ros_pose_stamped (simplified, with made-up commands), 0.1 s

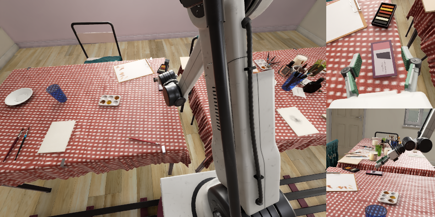R 736 103 67, 76 0 -65, 0 -100 0, 89. Camera 53 190 670, 59 -8 -80, -13 -99 0
pose: {position: {x: 0.7364, y: 0.1026, z: 0.0665}, orientation: {x: 0.908, y: 0.000, z: 0.420, w: 0.001}}
gripper: {position: 0.0885}

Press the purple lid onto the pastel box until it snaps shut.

pose: {position: {x: 0.7394, y: 0.1023, z: 0.0565}, orientation: {x: 0.908, y: 0.000, z: 0.420, w: 0.001}}
